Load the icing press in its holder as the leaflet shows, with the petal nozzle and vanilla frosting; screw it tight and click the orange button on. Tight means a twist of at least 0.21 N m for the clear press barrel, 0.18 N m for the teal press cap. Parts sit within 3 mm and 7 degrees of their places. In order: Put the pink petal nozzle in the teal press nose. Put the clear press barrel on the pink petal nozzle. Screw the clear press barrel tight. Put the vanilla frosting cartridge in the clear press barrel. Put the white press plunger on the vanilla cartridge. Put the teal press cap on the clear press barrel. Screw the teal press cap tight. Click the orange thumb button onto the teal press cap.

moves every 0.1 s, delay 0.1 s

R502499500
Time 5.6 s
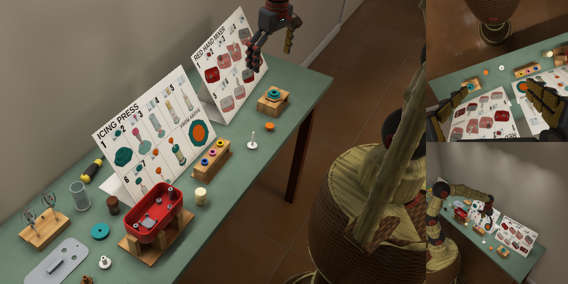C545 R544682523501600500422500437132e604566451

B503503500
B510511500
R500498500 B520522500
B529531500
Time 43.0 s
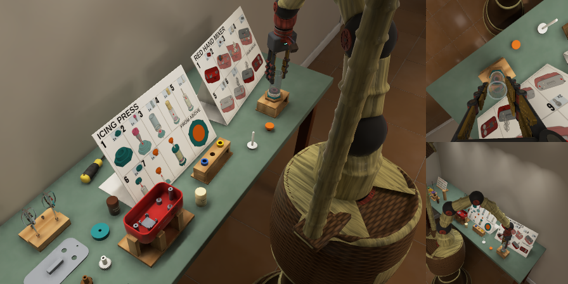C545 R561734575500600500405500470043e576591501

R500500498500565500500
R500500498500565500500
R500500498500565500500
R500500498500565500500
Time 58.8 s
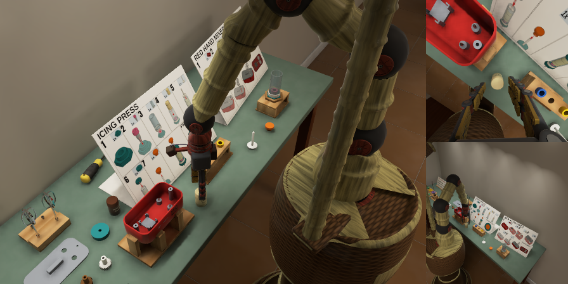C545 R491751456500600500485500599058e537588446

R503508500
R502503500
hold
hold
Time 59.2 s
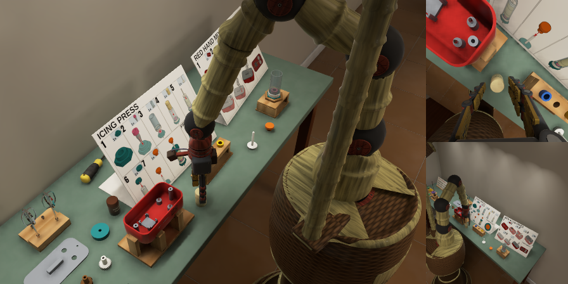C545 R492755456500600500485500599058e534590447

R501498500500500500476
hold
hold
hold
hold
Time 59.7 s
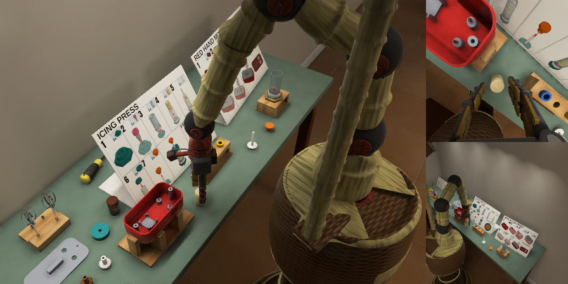C545 R491755456501600500485500599055e534590447

hold
hold
R501498500500500500497
hold
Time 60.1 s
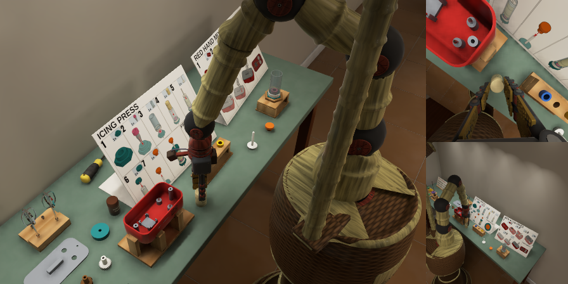C545 R491755456500600500485500599035e534590447

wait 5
R502498499
hold
hold
R502498500
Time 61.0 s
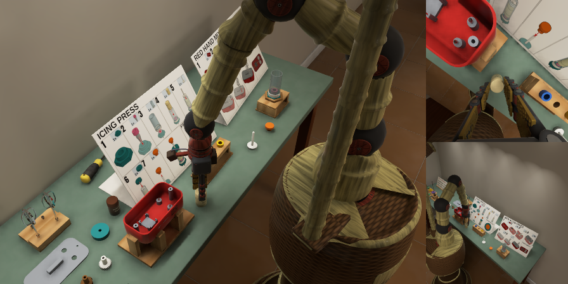C545 R492755456501600500485500599035e534590447

hold
hold
R502484501500501501500
R503470503500503501500
R508456511500506501500
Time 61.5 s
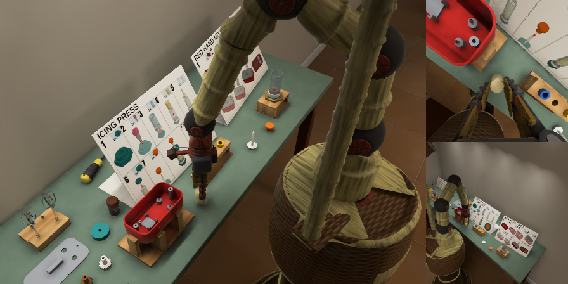C545 R491752456500600501486499599035e536589447

R515452521500508499500
R521453535500511499500
R526459545500513499500
R530467552500515500500
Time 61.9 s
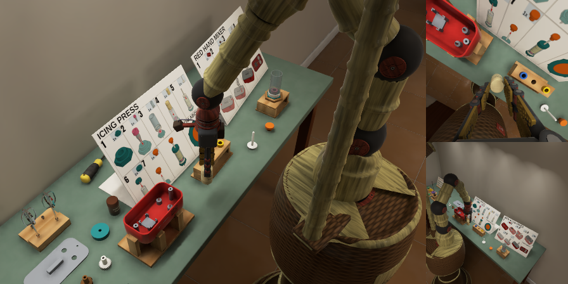C545 R498734466500600500498500600035e552579447

R532472555500515500500
R534477557500516499500
R535481558501517499500
R535483558501518499500
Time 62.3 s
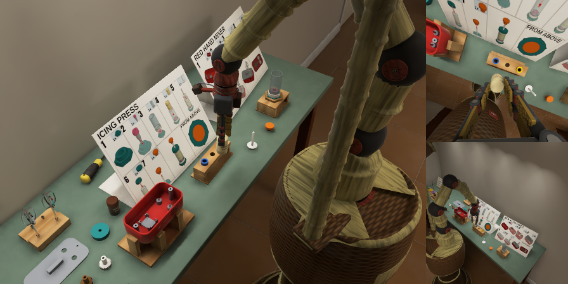C545 R510724487499600499519501598035e565574450

R535484558501518499500
R536484559501518498500
R536485559501518498500
R535485559501518499500
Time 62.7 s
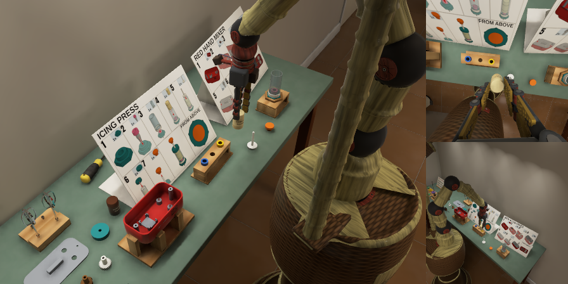C545 R524718510499600499542501591035e570572455

R535486559501518499500
R536486559501518499500
R536486559501517499500
R536487559501517499500
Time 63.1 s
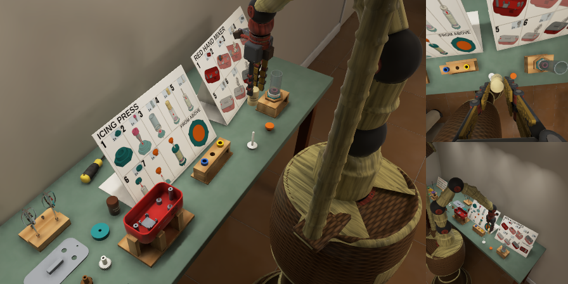C545 R537712533499600499563501577035e573573463

R536488559501516499500
R535489560502515499500
R535490559501514499500
R533493555501512499500
